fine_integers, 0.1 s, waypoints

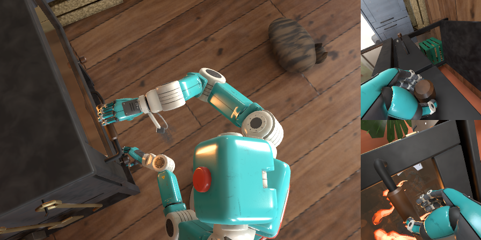R 455 -46 792, 62 33 -71, 52 51 69, 27, tips 10 17 81, 14 52 83, 3 56 82, -8 56 80, -19 57 72. L 460 6 446, 62 57 -55, -71 71 -6, 30, tips 10 -14 82, 14 -52 83, 3 -55 82, -8 -56 80, -19 -57 72. Camera 226 86 1515, 9 -25 -96, -94 -33 0
45513,-4583,79216,10715,23087,8288,2691,1020,1715,8135,1383,5199,8272,271,5593,8220,-817,5602,8025,-1869,5720,7236,46039,591,44553,-8645,19942,3899,2974,1028,-1412,8181,1382,-5201,8271,275,-5550,8220,-817,-5569,8019,-1854,-5682,7199

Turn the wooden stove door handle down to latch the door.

45535,-4534,79147,10725,23114,8249,3118,1020,715,8235,1383,5499,8272,271,5493,8320,-818,5484,8025,-1864,5670,7254,46110,585,44540,-8676,19957,3985,3237,1028,-512,8181,1382,-5501,8272,275,-5450,8220,-819,-5513,8019,-1856,-5682,7197
